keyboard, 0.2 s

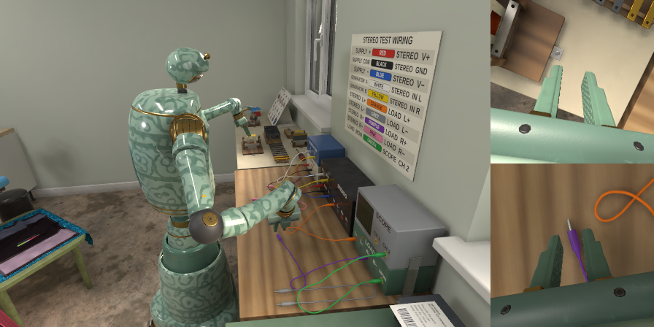R 85 655 868, -8 91 40, 98 1 19, 23. L -17 547 1684, 38 92 11, 25 1 -97, 23. Base. Camera 707, -3 41 91, 100 7 0

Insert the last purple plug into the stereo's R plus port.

R> a1 f6 q3
